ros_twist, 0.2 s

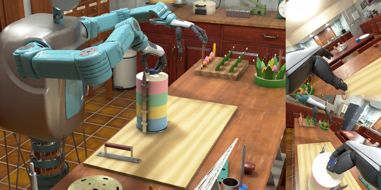R 451 14 253, -13 31 -94, 89 45 3, 19, tips 15 29 125, 21 63 125, 4 63 125. L 576 264 284, 37 -29 -88, -88 19 -44, 96, tips 15 10 123, 21 -104 125, 4 -104 125. Base. Camera 726 -1499 749, -19 91 -36, 98 20 0

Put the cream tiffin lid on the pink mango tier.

right_twist: {linear: {x: 0.001, y: -0.001, z: 0.006}, angular: {x: 0.00, y: 0.00, z: 0.00}}
right_gripper: {position: 0.023}
right_thumb: {thumb_x: 0.001, thumb_y: -0.010, thumb_z: 0.001}
right_index: {index_x: 0.000, index_y: 0.016, index_z: 0.001}
right_middle: {middle_x: -0.001, middle_y: 0.016, middle_z: 0.001}
left_twist: {linear: {x: 0.000, y: 0.000, z: 0.000}, angular: {x: 0.00, y: 0.00, z: 0.00}}
left_gripper: {position: 0.096}
left_thumb: {thumb_x: 0.000, thumb_y: 0.000, thumb_z: 0.000}
left_index: {index_x: 0.000, index_y: 0.000, index_z: 0.000}
left_middle: {middle_x: 0.000, middle_y: 0.000, middle_z: 0.000}
cmd_vel: {linear: {x: 0.000, y: 0.000}, angular: {z: 0.00}}
